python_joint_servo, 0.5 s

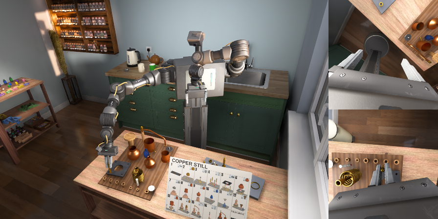R joints 91 62 -114 62 -48 5 -75, 598 -646 140, 37 -7 -93, -18 -98 0, 10. L joints 128 -8 -88 115 -69 32 -140, 310 -62 386, 0 0 -100, 0 -100 0, 110. Torso joints 783. Base. Camera 1572 -279 1079, -86 0 -51, 4 100 -7
right.servo_j([1.586, 1.080, -1.989, 1.085, -0.834, 0.095, -1.302])
right.gripper.move(0.010)
left.servo_j([2.227, -0.143, -1.537, 2.001, -1.202, 0.553, -2.452])
left.gripper.move(0.110)
torso.move(0.783)
base.move(0.000, 0.000, 0.000)

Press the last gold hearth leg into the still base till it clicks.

right.servo_j([1.730, 1.109, -1.939, 1.568, -1.036, -0.152, -0.955])
right.gripper.move(0.000)
left.servo_j([2.226, -0.143, -1.538, 2.003, -1.202, 0.550, -2.451])
torso.move(0.784)
